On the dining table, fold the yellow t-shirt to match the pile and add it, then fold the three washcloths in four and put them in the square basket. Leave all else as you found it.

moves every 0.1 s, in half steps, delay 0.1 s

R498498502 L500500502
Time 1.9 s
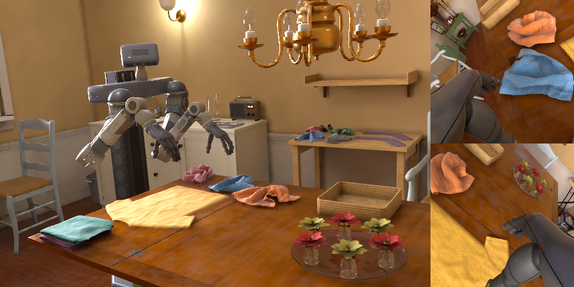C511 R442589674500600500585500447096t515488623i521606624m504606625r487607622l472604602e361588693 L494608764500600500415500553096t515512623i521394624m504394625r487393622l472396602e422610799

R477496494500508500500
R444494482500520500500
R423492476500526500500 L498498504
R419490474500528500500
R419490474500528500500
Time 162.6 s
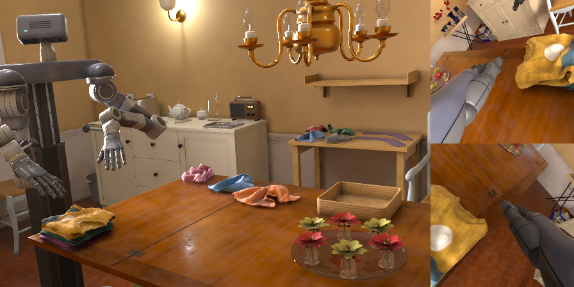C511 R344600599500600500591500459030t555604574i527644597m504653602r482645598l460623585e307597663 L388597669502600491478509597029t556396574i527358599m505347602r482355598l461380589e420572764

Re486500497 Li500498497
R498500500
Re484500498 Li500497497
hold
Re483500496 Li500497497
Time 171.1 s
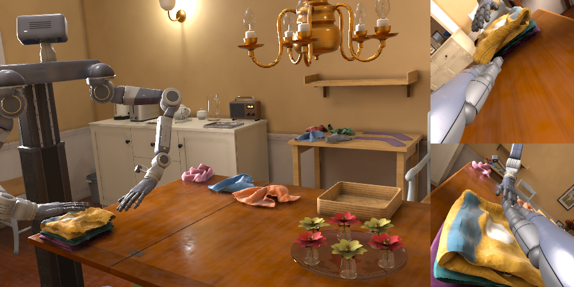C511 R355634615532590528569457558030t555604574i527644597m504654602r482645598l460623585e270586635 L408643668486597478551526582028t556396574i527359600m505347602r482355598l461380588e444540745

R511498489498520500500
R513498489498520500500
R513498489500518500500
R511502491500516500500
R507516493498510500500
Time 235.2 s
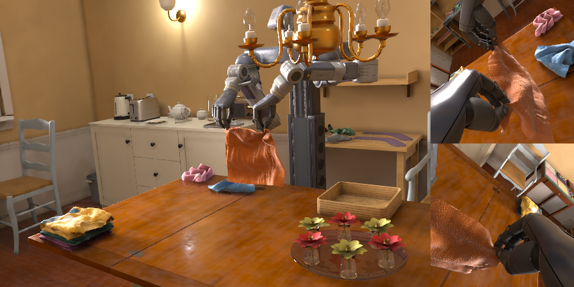C511 R506565690500600500437500422000t516549620i523559626m504556624r487552622l472553609e555571749 L542565661500600500589500455000t515451621i522440626m505443625r487448622l472446609e638518666

hold
hold
hold
hold
hold
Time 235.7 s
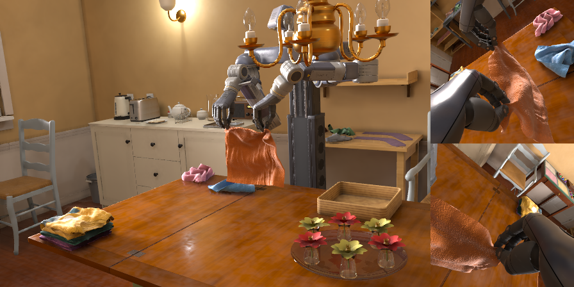C511 R506565690500600500437500422000t516549620i523559626m504556624r487552622l472553609e555571749 L542565661500600500589500455000t515451621i522440626m505443625r487448622l472446609e638518666

hold
R490500485 L491498487
R481504468 L481500470
R476506460 L476502460
R474508459 L476502458e459502492
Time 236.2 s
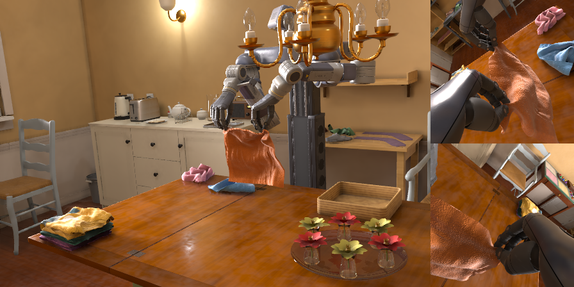C511 R503565685500600500437500422000t516549620i523559626m504556624r487552622l472553609e553569747 L539565656500600500589500455000t515451621i522440626m505443625r487448622l472446609e635519665

R476510458 L476502458e459500494
R478510458 L476502458e455504495
R478512458 L476504460e451508495
R476514458 L476506460e451510497
R476518460 L478508460e447506497
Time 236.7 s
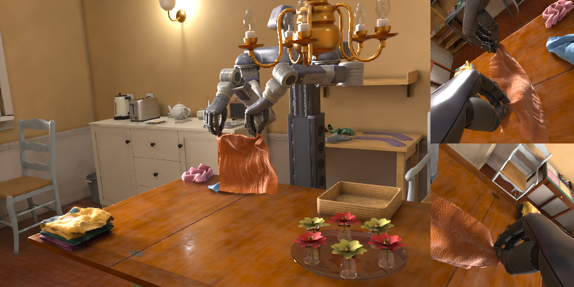C511 R496569672500600500437500422000t516549620i523559626m504556624r487552622l472553609e549565743 L532566643500600500589500455000t515451621i522440626m505443625r487448622l472446609e624520663

R480520462 L480510462
R482522466 L483512468
R485524471 L483512474
R486524477 L486514477
R490526483 L490516483
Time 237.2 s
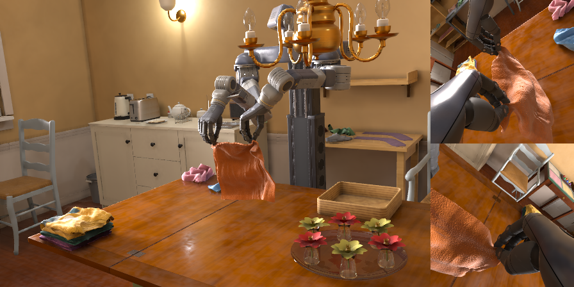C511 R491575662500600500437500422000t516549620i523559626m504556624r487552622l472553609e544561740 L527570633500600501589501455000t515451621i522440626m505443625r487448622l472446609e612522664

R493530491 L495518490
R498534496 L498522498
R502538502 L500530504
R507542507e509520509 L505538508
R509544511 L507542511e506520499
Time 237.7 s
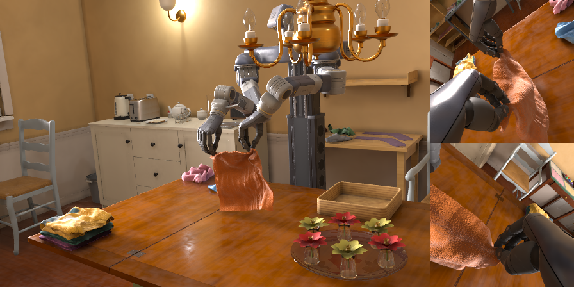C511 R490585659500600500437500422000t516549620i523559626m504556624r487552622l472553609e542564742 L526577631500600500589500455000t515451621i522440626m505443625r487448622l472446609e607526664

R509544513 L510544515e514518501
R512540519 L514540523e520522498
R519538526 L519538528e530522499
R524532534 L526532536
R528530539 L532530541
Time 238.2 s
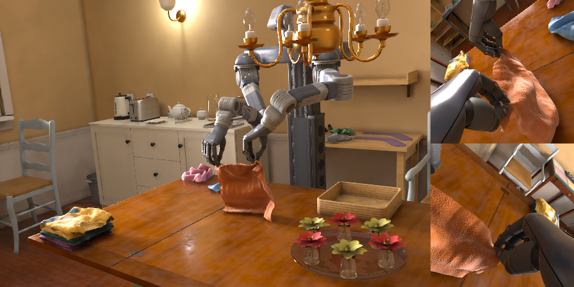C511 R494597664500600500437500422000t516549620i523559626m504555624r487552622l472553609e546572748 L530589636500600500589500455000t515451621i522440626m505443625r487448622l472446609e614531664

R530530539 L535530543
R530530539 L533532543
R526530537 L528532541e539514506
R524530534 L526532539e535512506
R523530532 L528534537e531516507
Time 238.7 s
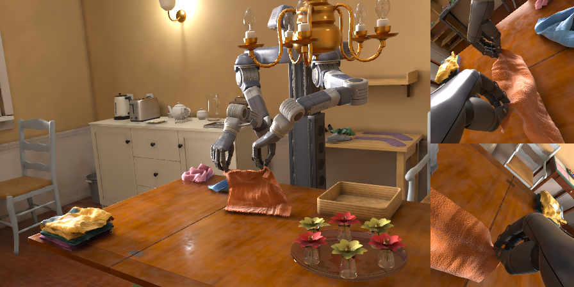C511 R502605674499600500437499422000t516549620i523559626m504555624r487552622l472553609e551581759 L539598646500600500589500455000t515451621i522440626m505443625r487448622l472446609e628537665

R523530532 L528534535
R523530530 L526532534
R523530530 L526532534
R521528530 L526530534
R521526530 L526530534e523512510
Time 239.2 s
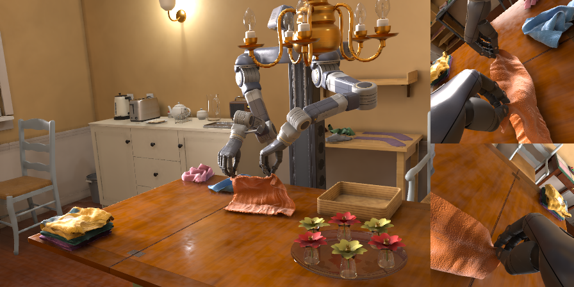C511 R509614682500600500437499422000t516549620i523559626m504555624r487552622l472553609e553588770 L546608655500600500589500455000t515451621i522440626m505443625r487448622l472446609e637542668

R521524528 L524528534
R519524526 L523528532
R519522526 L523528530
R519520524 L523524530
R517518524 L521522530
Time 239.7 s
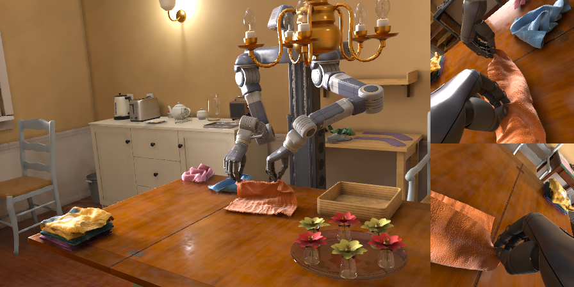C511 R514621689500600500437500422000t516549620i523559626m504555624r487552622l472553609e552593780 L553616664500600500589500455000t515451621i522440626m505443625r487448622l472446609e645545671

R516518522 L519522528e515506508
R516516520 L519522526
R514514521 L519520524
R514514519 L519518524
R512514519 L516516522
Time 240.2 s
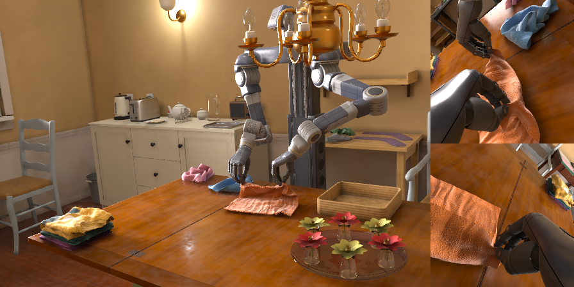C511 R518625694500600500437500422000t516549620i523559626m504555624r487552622l472553609e550596788 L558623670500600500589500455000t515451621i522440626m505443625r487448622l472446609e650548675

R510512517 L514514521
R509508513 L512512519
R505504510 L507508511
hold
R500500502
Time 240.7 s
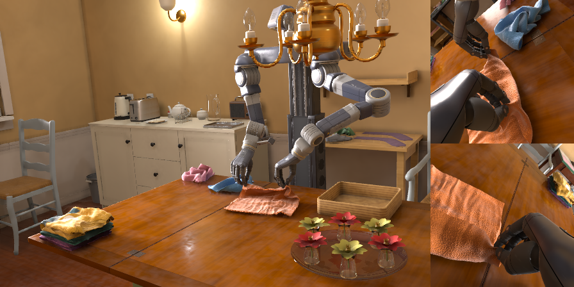C511 R521628697500600500437500422000t516549620i523559626m504555624r487552622l472553609e548597793 L561626674500600500589500455000t515451621i522440626m505443625r487448622l472446609e654550678

R500500502
hold
hold
R500500504
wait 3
R494490497500498500500 L496492496500498500500
R487482491500496500500 L491486491500496500500
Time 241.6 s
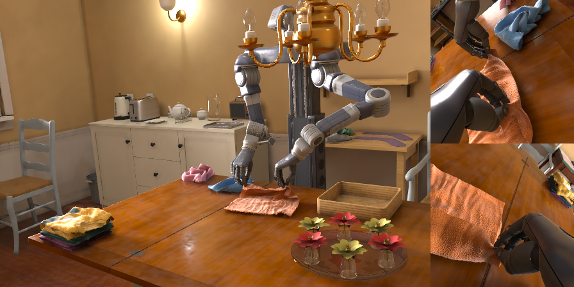C511 R521628697500600500437500422000t516549620i523559626m504555624r487552622l472553609e548597793 L561626674500600500589500455000t515451621i522440626m505443625r487448622l472446609e654550677

R485478488500494500500 L489484489500496500500e489488489
R482478484500494500500 L487484487500496500500
R480478480500496500500 L484484484500494500500
R480480480500496500500 L484486482500494500500
R480482478498494500500e512488465 L484488480498496500500
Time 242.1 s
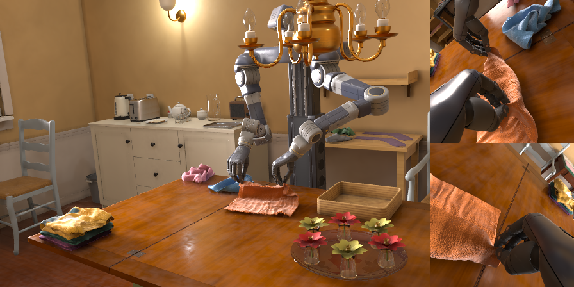C511 R516623692500600500441500419000t516549620i523559626m504555624r487552622l472553609e550595786 L558622670500600501591501459000t515451621i522440626m505443625r487448622l472446609e651548675

R479486474498494500500 L484490478498496500500
R481492470500494500500 L483494474500494500500
R479500468500494502500 L481500472
R478506462 L481506470500496500500e471502489
R480510460498496500500 L482510466500494500500
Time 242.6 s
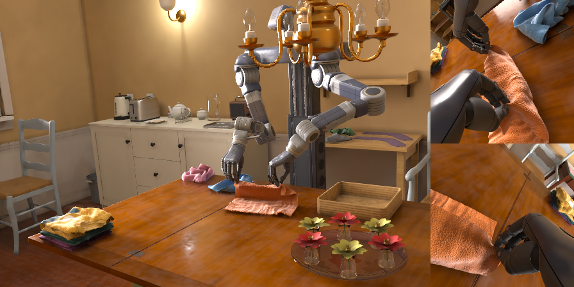C511 R511621684500600500446500416000t516549620i523559626m504555624r487552622l472553609e552592776 L553621663500600500593500463000t515451621i522440626m505443625r487448622l472446609e646548673

R482512460498494500500 L484514463498494500500
R482516464500494500500 L485516467498496500500
R485516467500494500500 L487516471498496500500
R487516473498494500500 L490516477500494500500
R490516479498494500500 L490516481
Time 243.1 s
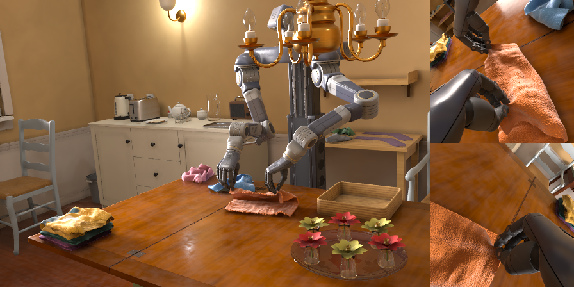C511 R506625673500600501450500413000t516549620i523559626m504555624r487552622l472553609e549587766 L549625653500600500594500467000t515452621i522440626m505443625r487448622l472446609e639551672

R490518481 L492518485498496500500
R492520483500496500500 L493520489498494500500
R493520487500494500500 L495520488500494500500
R493518491498494500500 L495518490500496500500e482506498
R495518492498494500500 L495518494500496500500
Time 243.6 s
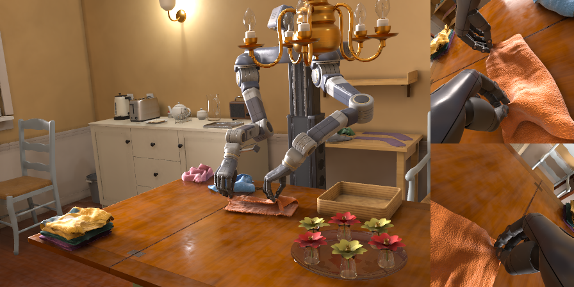C511 R503630667500600501455500411000t516549620i523559626m504555624r487552622l472553609e546584761 L547631648500600500596500472000t515452621i522440626m505443625r487448622l472446609e635554672

R498518496500494500500 L498516496498494500500
R498514498500496500500 L498514498
R498506500 L500506498500498500500
R500500500498498500500
R500498502
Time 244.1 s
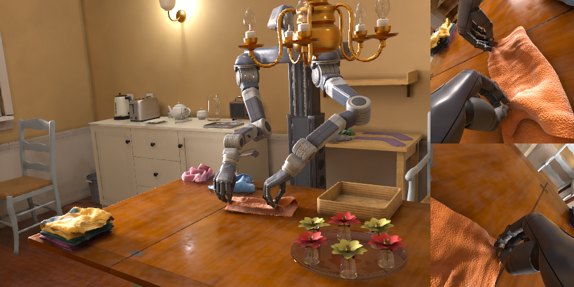C511 R502635665500600500458500409000t516549620i523559626m504555624r487552622l472553609e545584760 L546635646500600500597500475000t515452621i522440626m505443625r487448622l472446609e633556672

L498498504
hold
hold
hold
R500506502 L500506502
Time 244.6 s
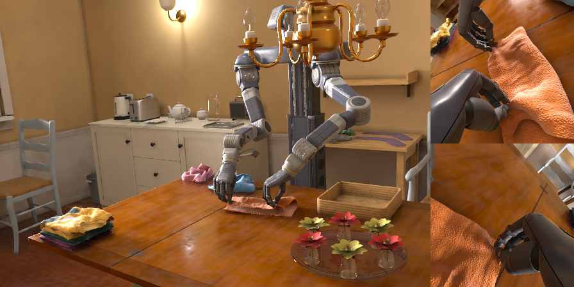C511 R502635665500600500459499409000t516549620i523559626m504555624r487552622l472553609e545584760 L546635646500600500597500475000t515452621i522440626m505443625r487448622l472446609e633556672

R498512500 L500512500
R498514500 L498514500
R498514500 L498512500
R498514500 L500512500
R500512500t505531479 L500512500t506468479
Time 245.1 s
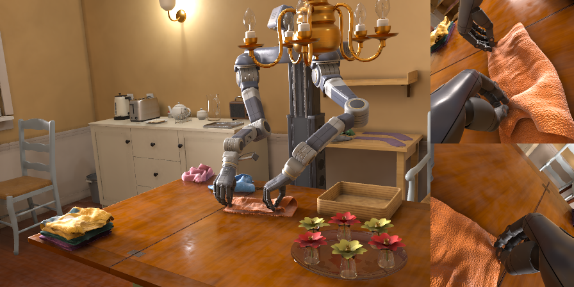C511 R502638664500600500459500409000t516549620i523559626m504555624r487552622l472553609e544584760 L545638645500600500597500475000t515452621i522440626m505443625r487448622l472446609e631558673

R498508498500500500500t503522487i497479491m501493496r500502500l500503500 L502508500t504478487i498521491m500508496r500498500l500498500
R498504498t500501499i498492497m501500499r500507500l500507500 L502504502t501499499i499509497m500501499r500494500l500494500
Rt499485504i499501499m500506501r500509500l500509500 L504500502t500514503i499500499m500496500r500491500l500492500
R498500500t500483504i500500499m501505501r500506500 L506500499t500516504m500496501
R498500498t499478504i500502499m501509501r500506500l501507500 L506500499t500520504i499496500m500493501r500493500l500493500
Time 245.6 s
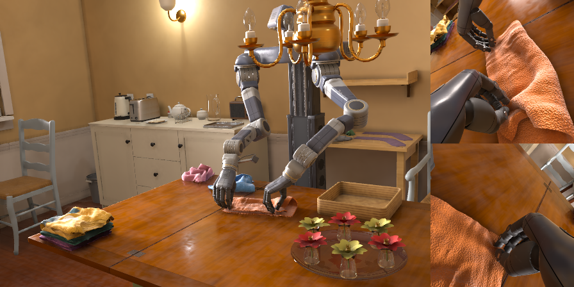C511 R502640663500600500459500409001t516543622i521561626m504558625r487559622l472561609e543583759 L546640645499600500597501475002t515458622i521440625m504441624r487441622l472440609e631560674

R498500498t499485502i500503500m500504501r500503500l501504500 L504498502t500512502i500495500m500494501r500496500
Rt499485501i500507500m500507501r500505500l500505500 L504498502t500511500i500492500m500491500r500495500l500494500
R498498500t500489500i500507500r500505500l500504500 L506500501t500507500
R498500498t500490500i500508500m500504500r500505500l500504500 L506500501t500509500i500492500m500491500r500495500l500495500
R498500498t500492499i500508500m500503499r500505500l500505500 L504498502t500509500i500491500m500491501r500495500l500495500
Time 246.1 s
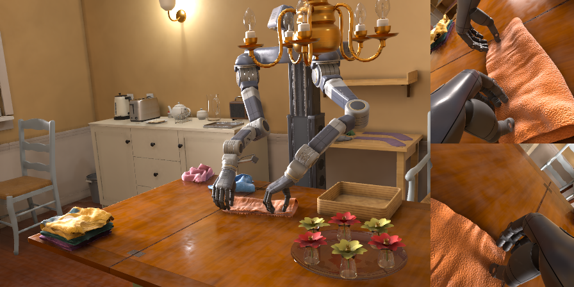C511 R501640662500600500459500409031t515521625i521567625m504567626r487566622l472568609e542582758 L548640644500600500597500476028t515475624i521433625m504432625r487434622l472432609e632560674

R498498500i500503500m500503499 L504498502t500508500i500492500m500492501r500495500l500495500
R498498500t500495499i500502500m500504500r500505500l500505500 L504500502t500508499i500492500m500492500r500495500l500495500
Rt500498500r500503500 L504500502
R498498498t500506500i500499500m500499500r500496500l500496500 L504498502t500507500i500494500m500494500r500495500l500495500
Rt501518498i500494499m500495499 L504498502t500501500i500496500r500499500l500499500
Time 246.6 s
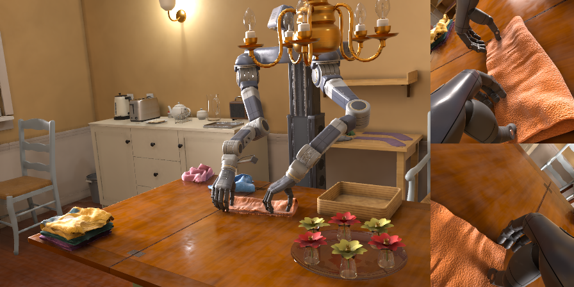C511 R501640662500600500459500409042t515515624i521572625m504571625r487572622l472574609e542582757 L549640644500600500597500476047t515484623i521423625m504422625r487426622l472425609e633560674

R500496498t502523496i500491498m500494498 L504500502t500495500i500500501m500499500r500502500l501501500
R500484500t501512498i500497499m500499499r500502500l500501500 L504500502t500499501m500502501r500497500l501496500
R498468502t500493501i500507501m500508501r500508500l500508500 L506498501t500497500i500501500m500500501r500499500l500499500
R500460502t499481503i500514502m500513502r500512500l500511500 L506498501t500500501r500498500l500498500
R502460502t499483502l500510500 L506500501t500503501i500498500m500498500r500496500l500497500
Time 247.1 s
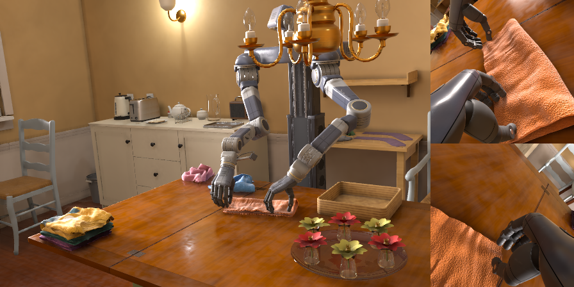C511 R500636661500600500459500409028t516528622i521570624m504571625r487572622l472574609e542581757 L550640644499600500597501475047t515483624i521421625m504420626r487424622l472422610e634560674

R500460502t499490501 L506500501t500507500i500496500m500497499r500493500l500494500e498494496
R499462506500498500500 L506500501t500506500i500497500l500494500
R499468514500492500500t500493501i500506500m500506500r500506500l500506500e508500501 L506500501t500509500i500495500m500495500r500494500
R503476526500484500500 L504500502t500508500i500495500l500496500
R503478532500480500500t500496500 L504498502t500508499m500496500
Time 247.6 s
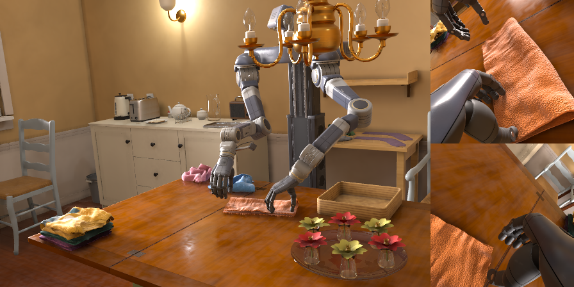C511 R501626663499600500463500407055t515512624i521582625m504582626r487582622l472585610e544581757 L552640644500600500597501476059t515489625i521416625m504416625r487416622l472415610e635559674

R501478532500480500500 L504496502
R501480530500480500500 L502484502
R501480530500480500500 L500468502t500499500r500502500l500501500
R501480532502480498500 L500460502t501489501i500505500m500503500r500504500l500505500
R501478532502480498500 L500460502t501480500i500510500m500505500
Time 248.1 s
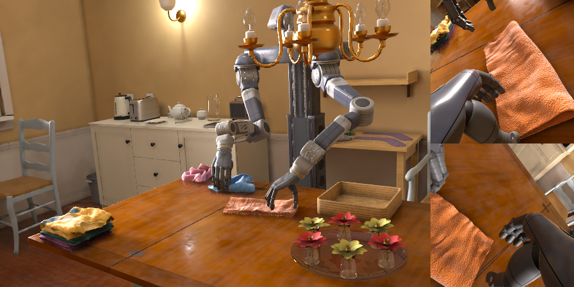C511 R501621671499600500482499402060t515509624i521584625m504585626r487585622l472587609e544585761 L552636643500600500597500475067t515495624i521413625m504413625r487416622l472413610e637557674

R501478530500482500500 L498460504t500499500i500501500m500502500r500498500l500498499
R501478530500482500500 L500458504t499505500i500498500m500501500r500497500l500496499e509474491
R501478530500480500500 L508456515e519468492
R501478532500480500500 L515454529t500503500e532472499
R501480532500480498500 L520454534
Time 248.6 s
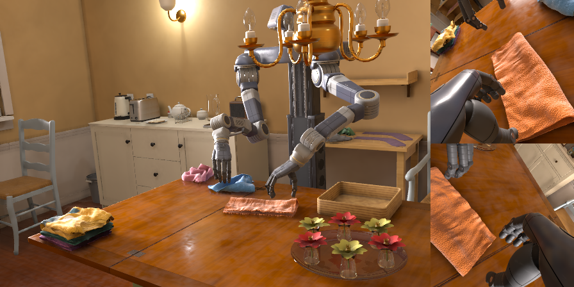C511 R502615678499600500501500400060t515509624i521584625m504585626r487585622l472587609e542587764 L554625645500600500597500475059t515490624i521416625m504416625r487415622l472413609e641551672

R503478530500480498500 L517452532
R503478530500480500500 L517452532
R501480528500482500500 L517456530
R500488518 L510472521
R501496508500496500500
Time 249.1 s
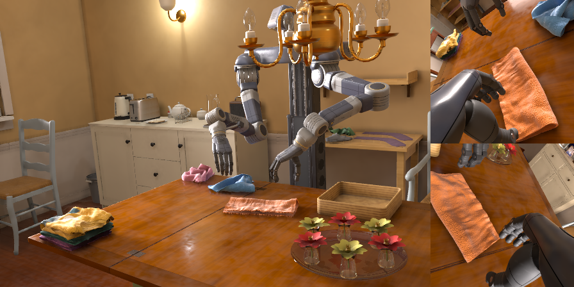C511 R502610686500600499518499402060t515509624i521584625m504585626r487585622l472587609e540588765 L558613653500600500597500476060t515490624i521416625m504416625r487415622l472413609e651544674

hold
hold
R493500511500498500500 L485512508500502500500t500504500i500496500m500496500r500496500l500497500e481502492
R488502521500494500500 L469524515t500512500i500488500m500488500r500488500l500491498e469512489
R487504526500492500500 L462528518500504500500t500512500i500488500m500488500l500491497e465518490
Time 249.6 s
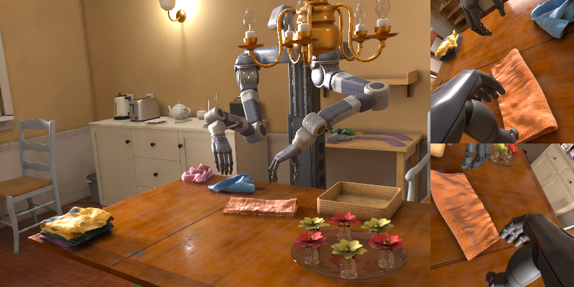C511 R501610687499600499521500402060t515509624i521584625m504585626r487585622l472587609e540588766 L556614654500600500597500475064t515492624i521414625m504414625r487413622l472410609e651543673

R487504526500492500500 L461528516500504502500e465520492
R486502524500494498500 L463528516500504502500m500497500l500497499
R486502524500494498500 L465528516500504502500
R486502524500492500500 L463528516498504502500
R489502525500492500500 L463528516498504502500
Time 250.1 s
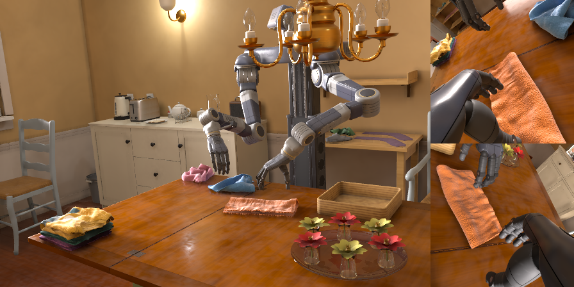C511 R498611693500600499527499404060t515509624i521584625m504585626r487585622l472587609e537589767 L546623658498600501596502471085t515503624i521403625m504403625r487403622l472402606e642549671

R487504526500492500500 L463528516500504500500
R486504524500492500500 L463528516500504500500e457516496
R486502524500492500500 L463528516500504502500e460516498
R488502523500494500500 L467530515500504502500
R494502515500496500500 L479538510
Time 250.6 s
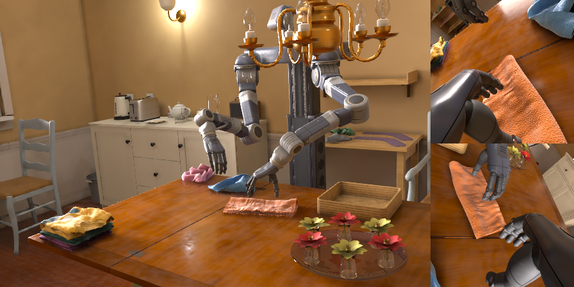C511 R494612699500600499535500406060t515509624i521584625m504585626r487585622l472587609e535590769 L536631662498600501594503467085t515503624i521403625m504403625r487403622l472402606e631554671

L492546505
L500536502
L502518502
L500508502
L500508502
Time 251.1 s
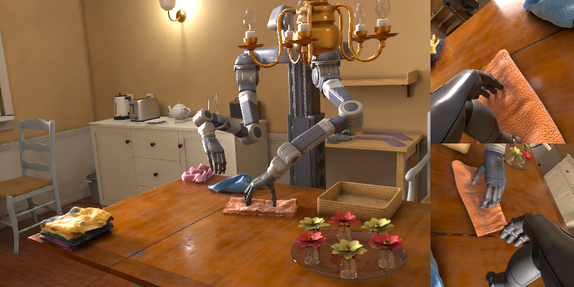C511 R493612700500600500536500407060t515509624i521584625m504585626r487585622l472587609e535590769 L534640662497600501594503467085t515503624i521403625m504403625r487403622l472402606e626560673

L500510502
L500510502
hold
L502508502
hold
Lt500499501
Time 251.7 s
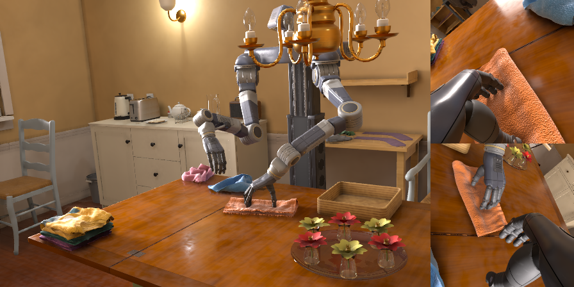C511 R493612701500600499536500407060t515509624i521584625m504585626r487585622l472587609e535590769 L534641663498600501594503467086t515504624i521403625m504404625r487403622l472402606e626561674

Lm500499501
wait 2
Lt500499500
hold
R500500500 Lt500497501i500502501m500501500r500505500l500505502
Lt500492501i500505501m500502500
R500498500 Lt500488502i500507501m500503500r500505500
R500498500 Lt500484501i500508500m500504500
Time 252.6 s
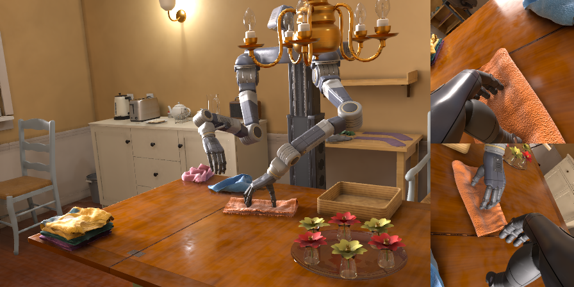C511 R493612700500600499536500407060t515509624i521584625m504585626r487585622l472587609e535590769 L534641663498600501594503467084t515503625i521405626m504404626r487407622l472406607e626561674

hold
Lt500489501i500504500l500501500
Lt501488500i500505500m500504500r500503500l501502501
Lt501493500i500502500m500503500l500502501
Lt501489500i500504500m500503500l500502501
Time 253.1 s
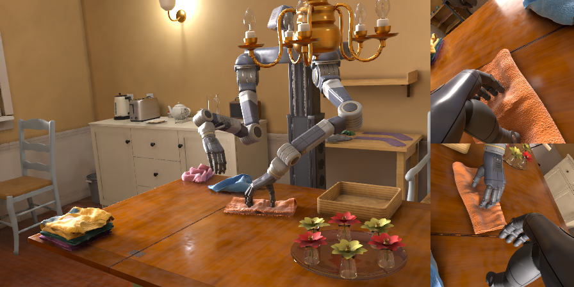C511 R493612700500600499536500407060t515509624i521584625m504585626r487585622l472587609e535590769 L534641662498600501594502467072t515497626i521411626m504408625r487410622l472408608e626561673

Lt501492500m500503500r500503500l500503501
Ll500503501
Lt500494500r500503500l500503500
Lt501489500i500505500m500504500r500503500l500503500
Lt501490500m500503500
Lt501481499i500509500m500506500
